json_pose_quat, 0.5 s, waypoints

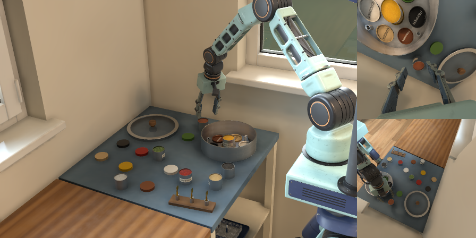R 584 -265 99, 23 -16 -96, 58 81 0, 62. Base. Camera -254 1245 990, 48 -74 -47, -85 -52 -5
{"arm": {"position": [0.584, -0.265, 0.099], "rotation": [0.134, 0.304, 0.942, -0.043], "gripper": 0.062}, "base": [0.000, 0.000, 0.000]}

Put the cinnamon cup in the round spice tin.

{"arm": {"position": [0.605, -0.276, 0.086], "rotation": [0.130, 0.349, 0.927, -0.048]}}
